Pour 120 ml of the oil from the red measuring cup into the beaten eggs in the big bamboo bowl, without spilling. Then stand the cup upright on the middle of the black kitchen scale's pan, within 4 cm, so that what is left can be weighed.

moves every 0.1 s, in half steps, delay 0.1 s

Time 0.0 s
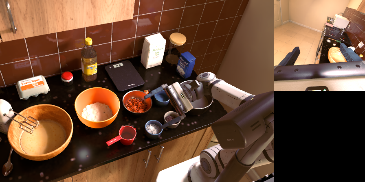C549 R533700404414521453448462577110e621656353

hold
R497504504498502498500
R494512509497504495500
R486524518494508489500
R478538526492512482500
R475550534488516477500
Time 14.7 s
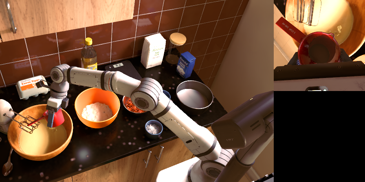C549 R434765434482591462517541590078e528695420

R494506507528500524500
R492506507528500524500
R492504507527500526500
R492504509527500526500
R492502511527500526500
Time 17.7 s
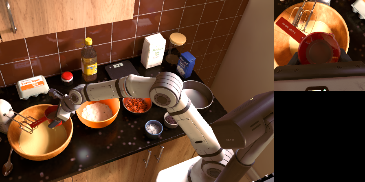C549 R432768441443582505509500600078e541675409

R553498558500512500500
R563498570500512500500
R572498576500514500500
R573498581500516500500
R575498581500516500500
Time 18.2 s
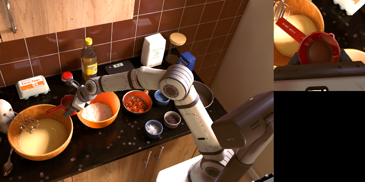C549 R448768459443582512521500598078e549671414

R575498581500516498500
R575498581500516498500
R575498581500516500500
R575498581500516500500
R575498581500516500500
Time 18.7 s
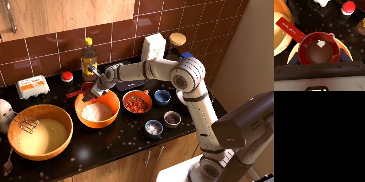C549 R466768479446582519534500594078e559667421

R573498581500516500500
R573498581500516500500
R575498581500516498500
R573502583502516498500
R566514585502516500500
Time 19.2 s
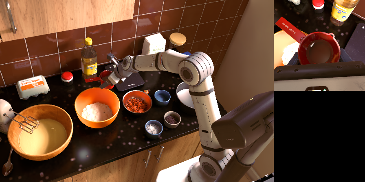C549 R488767503450582527549501587078e567667428

R560528586500514500500
R553540587500512500500
R547544588500512500500
R547544588500512500500
R547544586502512500500
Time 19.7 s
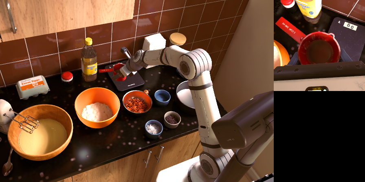C549 R503777527453582533559501581078e570673442

R546546583502512500500
R541548576500512500500
R531552558500510498500
R519554535
R507544514502502500500
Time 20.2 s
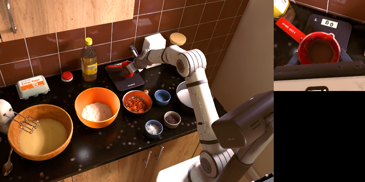C549 R514790547457582538567500575078e571686456

R504534503
R502522498
R500516498
hold
R500504498
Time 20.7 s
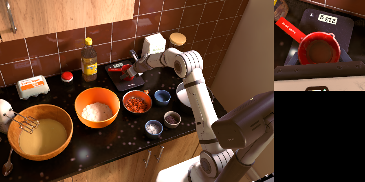C549 R514797548457582539567500574078e570691460

hold
hold
R500504500500500500521
hold
hold
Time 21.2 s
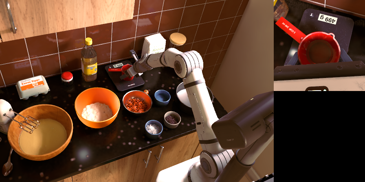C549 R514797548457582539567500574078e570691460

hold
hold
R500498498
R503494496500500500511
R508486493
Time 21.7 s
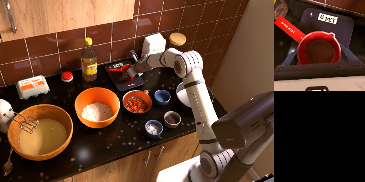C549 R514798548457582539567500574103e570691460

R515472487
R523456478
R528440473
R530424472
R528420473
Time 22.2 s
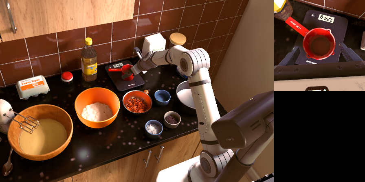C549 R519789544457582539567500574110e574683455

R523426480
R515444487
R510462492
R507480495
R502490498
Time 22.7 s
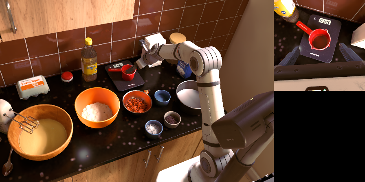C549 R524771539457582539567500574110e579672445

R500498500
hold
hold
hold
hold
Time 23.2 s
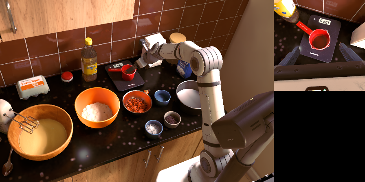C549 R524771538457582539567500574110e580672445

hold
hold
hold
hold
hold
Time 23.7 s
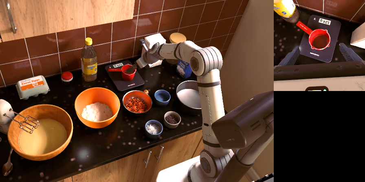C549 R524771538457582539567500574110e580672445

hold
hold
hold
hold
hold
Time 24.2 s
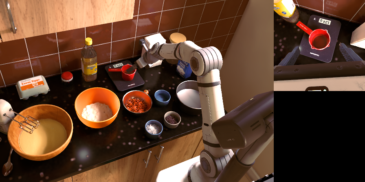C549 R524771539457582539567500574110e580672445

done
